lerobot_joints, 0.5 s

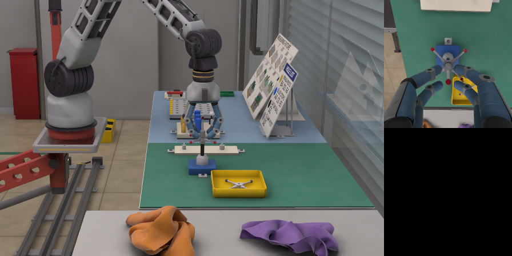R joints 42 29 94 0 56 -45, 720 -388 1003, 1 -1 -100, 100 5 1, 22, tips 19 -19 146, 18 19 146, -18 19 146, -18 -19 146. Torso joints 399. Camera 639 -2116 1534, 3 96 -29, 100 -3 1
{"j1.pos": 41.8, "j2.pos": 29.5, "j3.pos": 93.9, "j4.pos": -0.1, "j5.pos": 56.1, "j6.pos": -44.5, "grip.pos": 17, "thumb_x.pos": 18.7, "thumb_y.pos": -18.7, "thumb_z.pos": 146.2, "index_x.pos": 18.4, "index_y.pos": 19.3, "index_z.pos": 146.1, "middle_x.pos": -18.4, "middle_y.pos": 19.0, "middle_z.pos": 146.3, "ring_x.pos": -18.4, "ring_y.pos": -18.7, "ring_z.pos": 146.2, "t1.pos": 398.6}

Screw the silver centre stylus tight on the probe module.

{"j1.pos": 39.7, "j2.pos": 30.2, "j3.pos": 92.7, "j4.pos": -0.1, "j5.pos": 56.9, "j6.pos": -111.5, "grip.pos": 18, "thumb_x.pos": 18.7, "thumb_y.pos": -19.0, "thumb_z.pos": 146.7, "index_x.pos": 18.4, "index_y.pos": 19.9, "index_z.pos": 146.1, "middle_x.pos": -18.4, "middle_y.pos": 19.1, "middle_z.pos": 146.3, "ring_x.pos": -18.4, "ring_y.pos": -18.8, "ring_z.pos": 146.1, "t1.pos": 398.6}
